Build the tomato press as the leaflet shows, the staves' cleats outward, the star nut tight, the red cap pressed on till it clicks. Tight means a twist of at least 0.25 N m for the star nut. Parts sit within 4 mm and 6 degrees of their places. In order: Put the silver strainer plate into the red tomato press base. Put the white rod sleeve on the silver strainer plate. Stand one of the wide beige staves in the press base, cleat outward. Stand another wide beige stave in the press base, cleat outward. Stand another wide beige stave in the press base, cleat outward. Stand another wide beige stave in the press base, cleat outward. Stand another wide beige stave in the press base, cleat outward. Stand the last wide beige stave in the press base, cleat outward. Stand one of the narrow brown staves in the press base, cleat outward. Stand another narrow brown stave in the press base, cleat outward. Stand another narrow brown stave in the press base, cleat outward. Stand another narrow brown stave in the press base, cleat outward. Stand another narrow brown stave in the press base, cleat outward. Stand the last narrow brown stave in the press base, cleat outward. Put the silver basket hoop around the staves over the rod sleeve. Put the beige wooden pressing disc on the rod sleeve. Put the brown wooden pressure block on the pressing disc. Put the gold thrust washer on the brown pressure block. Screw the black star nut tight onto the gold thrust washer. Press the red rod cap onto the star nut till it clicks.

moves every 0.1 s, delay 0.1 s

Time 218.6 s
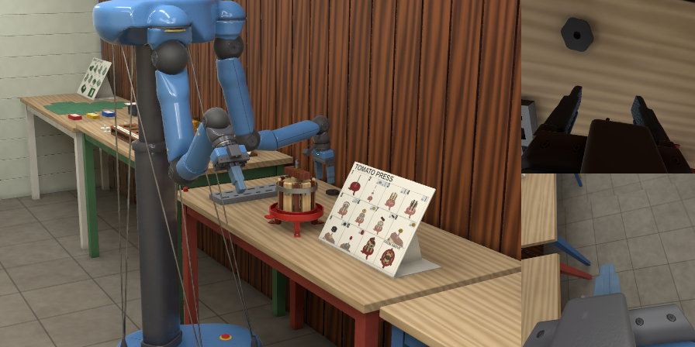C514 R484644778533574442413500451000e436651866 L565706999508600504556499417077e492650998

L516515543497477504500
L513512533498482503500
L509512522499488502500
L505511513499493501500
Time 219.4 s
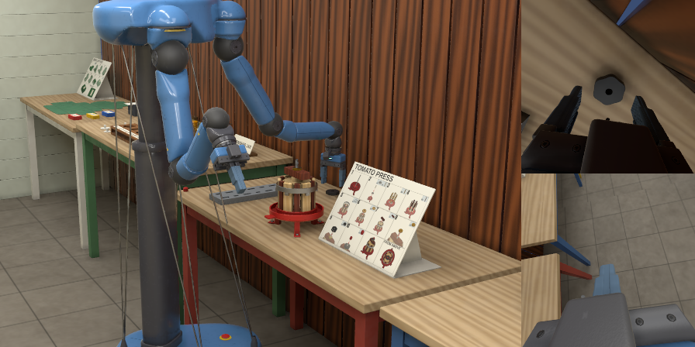C514 R484644778533574442413500452000e436651866 L573714999500600500582500443077e507641999

L500508499
L500515499
L500520499
L500521499
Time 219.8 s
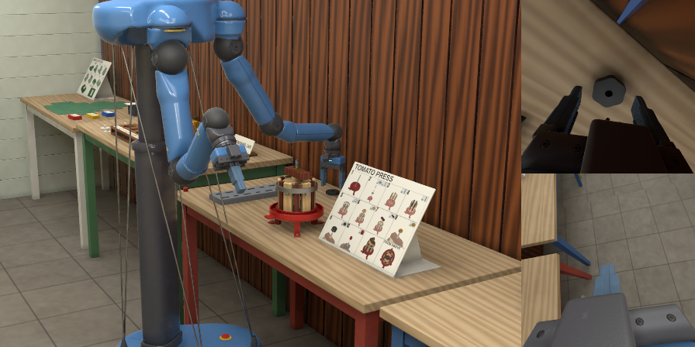C514 R484644778533574442413500452000e436651866 L573719999500600500582500443077e508640999

L500517499
L501510500
L500505500
hold
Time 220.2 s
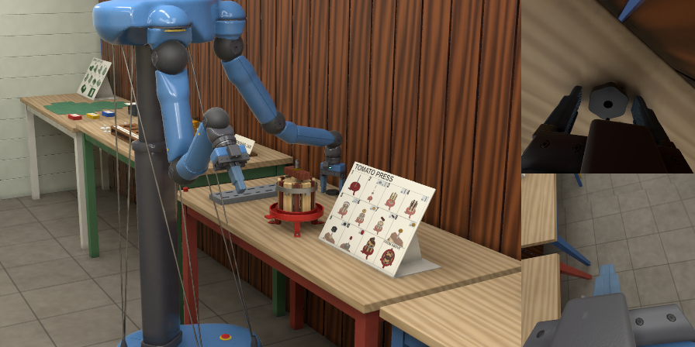C514 R484644778533574442413500452000e436651866 L573725999500600500582500442077e510639999

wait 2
L500501500500500500460
L500501500500500500460
L500500500500500500460
hold
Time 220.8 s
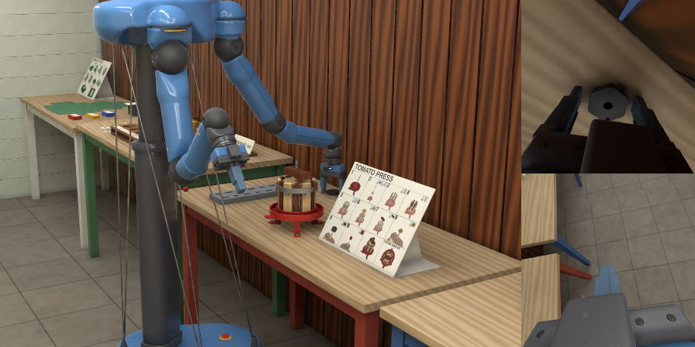C514 R484644778533574442413500452000e436651866 L573725999500600500582500442076e510639999

hold
L500501500500500500460
L500501500500500500490
L500501500500500500490
L500501500500500500490
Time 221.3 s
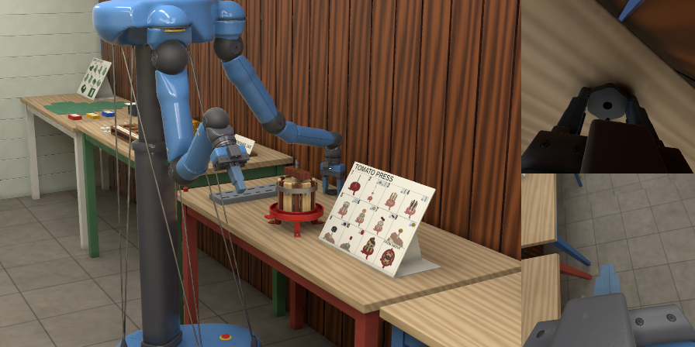C514 R484644778533574442413500452000e436651866 L573725999500600500582500442057e510639999

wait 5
L500492498
L500483494
L499480479500498500500
L499480462501496500500
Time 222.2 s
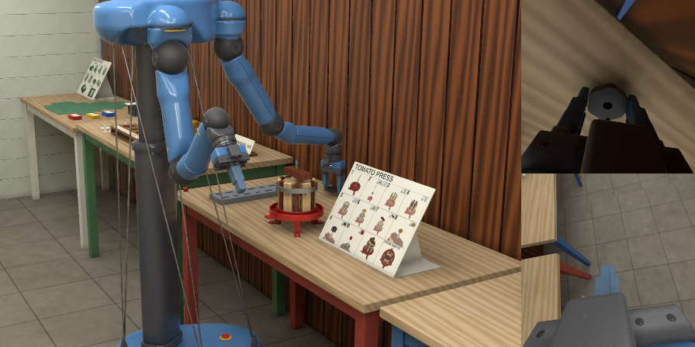C514 R484644778533574442413500452000e436651866 L573719999500600500582500443057e506642999

L498481450501495500500
L498481444500494500500
L499481442500494500500
L499481442500494500500
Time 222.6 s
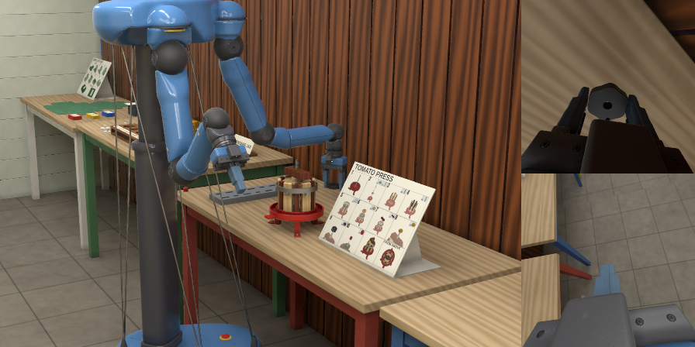C514 R484644778533574442413500452000e436651866 L572710999501600502587500451057e497649996

L498482442500494500500
L498482441500494500500
L499481441500494500500
L499482441500494500500
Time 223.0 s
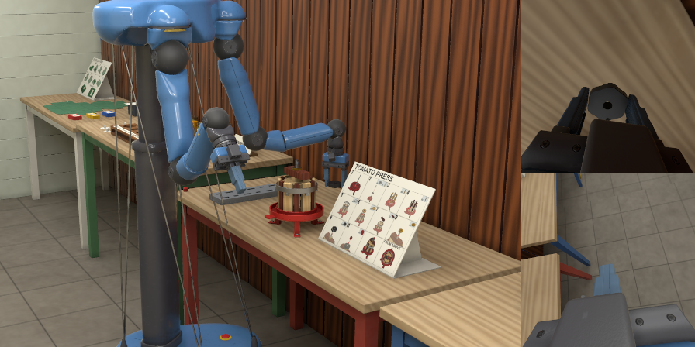C514 R484644778533574442413500452000e436651866 L571701999501600503591500459057e491651988

L498483443500495500500
L498484447499495500500
L499486455499495499500
L500488464500496499500
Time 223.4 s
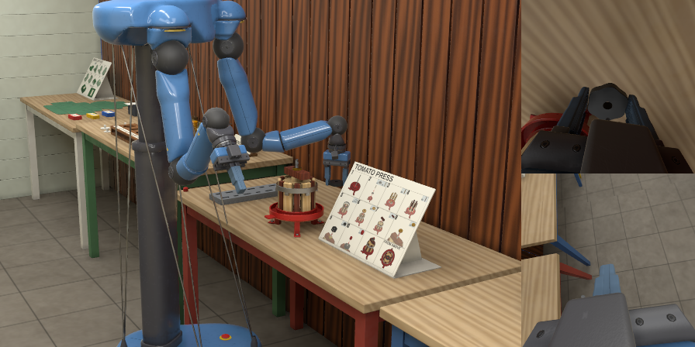C514 R484644778533574442413500452000e436651866 L569694978501600503594500466057e490651983

L500492475
L500496485500499500500
L500499493
hold
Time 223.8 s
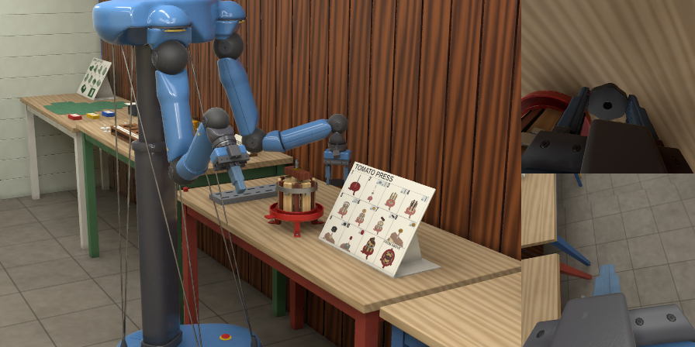C514 R484644778533574442413500452000e436651866 L569692970502600504595500468057e491651981

L500500500
hold
B499500501
B493500508
B481500521
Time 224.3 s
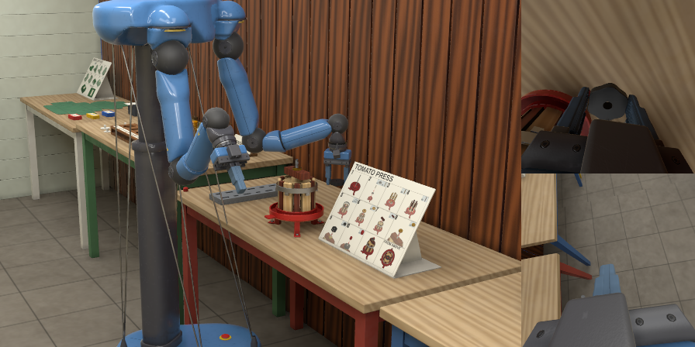C514 R485644779533575442413500451000e435651867 L569692971501600504595500469057e490651982

L498500501499499500500 B468499537
B456499550
B447498559
B442497566
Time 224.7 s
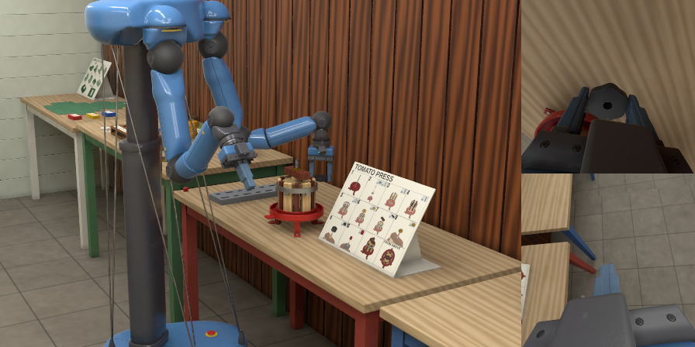C514 R492644795541575447421500439000e430651875 L546692997500600503599500483057e468651997

B440496570
B441496569
B445497564
B451498557
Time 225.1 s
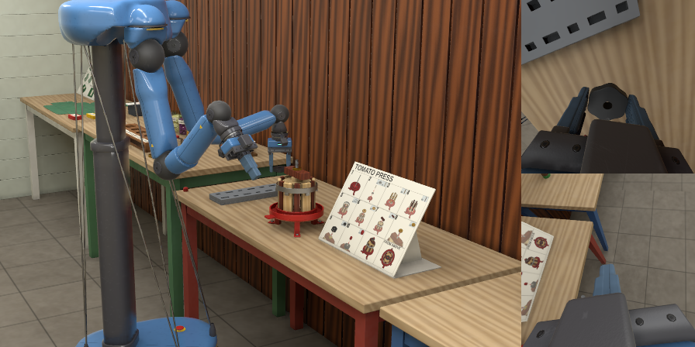C514 R495644819551574457435500424000e419651885 L507692999500600503600500504057e430651999

B460498547
B472499534
B485500519
hold
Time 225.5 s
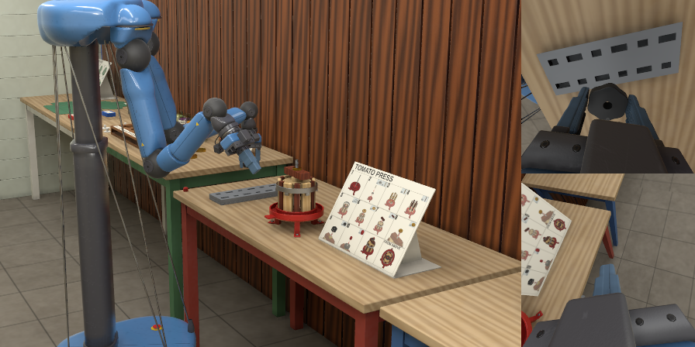C514 R495643832556574463444501417000e412651889 L483691999501600503599499515057e410651999

hold
hold
hold
hold
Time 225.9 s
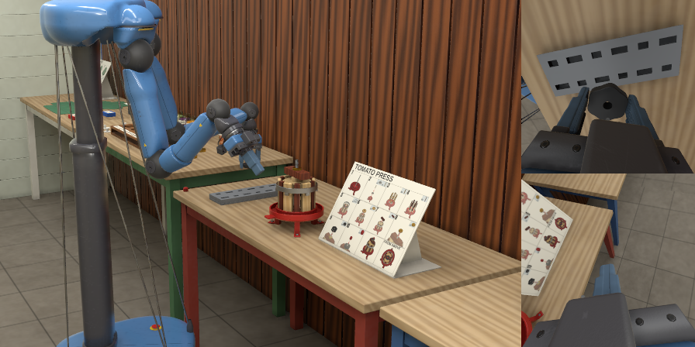C514 R497645832555575463444500417000e413651889 L486692999499600503599500515057e411651999

hold
hold
hold
hold
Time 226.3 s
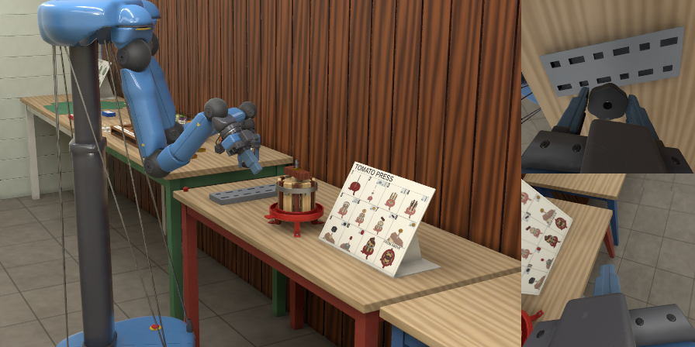C514 R496644832556574463444500417000e413651889 L484692999500600503599500515057e410651999

hold
L506499490499499500500
L513496479498497499500
L522493465497496499500
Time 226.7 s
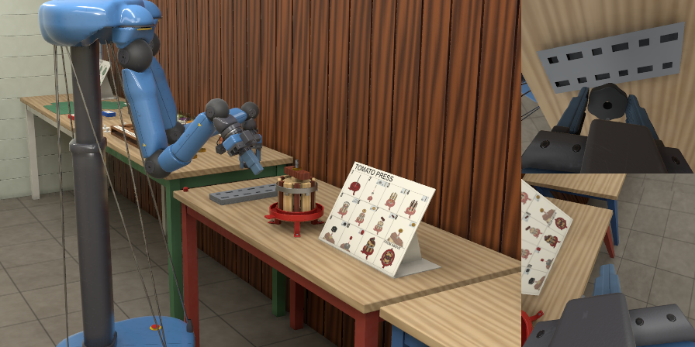C514 R496644832555574463444500417000e413651889 L488691999500600502598500517057e412650999

L529491454495495499500
L533489448495494499500
L534486446495494499500
L533483445495494498500
